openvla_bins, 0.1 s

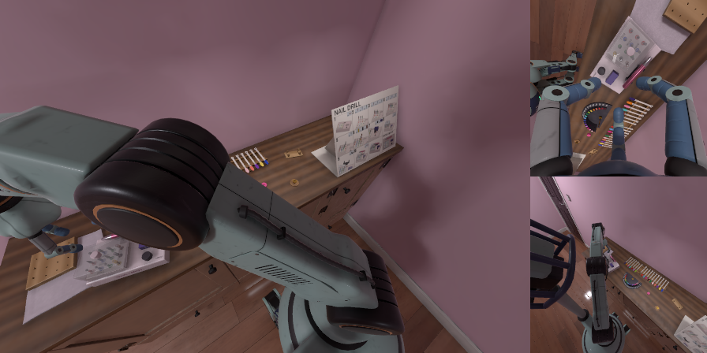R -439 132 414, 0 61 79, -44 -71 55, 58, tips 0 -37 146, 32 18 147, -32 18 147. Base. Head -31 52. Camera 645, 0 -62 -78

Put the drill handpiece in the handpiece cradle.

done
